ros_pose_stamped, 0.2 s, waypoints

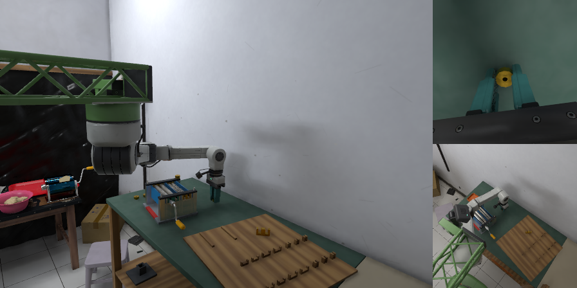R 878 116 35, 0 0 -100, 22 97 0, 23. Base. Camera -2 -701 569, 72 67 -21, 69 -73 4
pose: {position: {x: 0.8783, y: 0.1162, z: 0.0354}, orientation: {x: 0.112, y: 0.994, z: -0.002, w: 0.000}}
gripper: {position: 0.0232}
base: {forward: 0.0000, left: 0.0000, turn_left: 0.000}

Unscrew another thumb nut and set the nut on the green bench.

pose: {position: {x: 0.8783, y: 0.1162, z: 0.0194}, orientation: {x: 0.116, y: 0.993, z: -0.001, w: 0.002}}
gripper: {position: 0.0000}
base: {forward: 0.0003, left: -0.0003, turn_left: 0.000}
